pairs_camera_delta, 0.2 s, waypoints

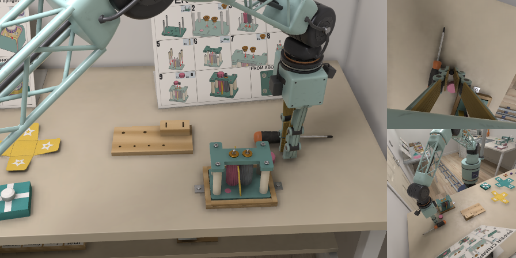R 231 43 1277, 0 77 63, 18 62 -76, 15. Base. Camera 869, 0 -77 -63

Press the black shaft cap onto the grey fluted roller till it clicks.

position x=+0 y=-15 z=-13 rotation rx=-0.3 ry=+0.4 rz=+0.5 grip=-7 | base forward=+0 left=+0 turn_left=+0.0
